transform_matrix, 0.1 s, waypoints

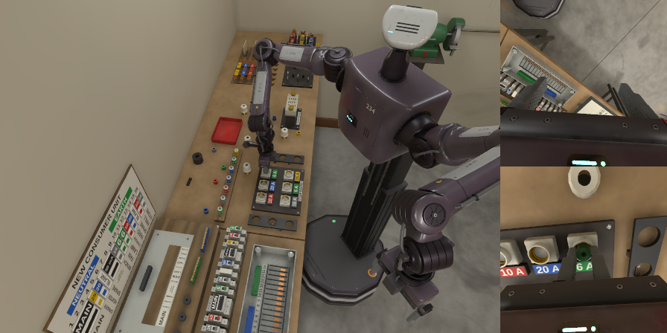R 345 -272 53, 0 0 -100, -59 -81 0, 21. L 403 481 470, 0 0 -100, 0 100 0, 110. Base. Camera 771 594 1249, -24 -59 -77, -90 43 -5
right matrix: 0.808 -0.588 -0.001 0.345 -0.588 -0.808 0.003 -0.272 -0.002 -0.002 -1.000 0.053; gripper: 0.021
left matrix: -1.000 0.001 -0.002 0.403 0.001 1.000 -0.002 0.481 0.002 -0.002 -1.000 0.470; gripper: 0.110
base: 0.000 0.000 0.000

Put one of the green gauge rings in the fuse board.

right matrix: 0.810 -0.587 0.002 0.345 -0.587 -0.810 0.003 -0.272 0.000 -0.003 -1.000 0.054; gripper: 0.032
left matrix: -1.000 0.001 -0.001 0.404 0.001 1.000 -0.002 0.481 0.001 -0.002 -1.000 0.470
base: 0.000 0.000 0.001
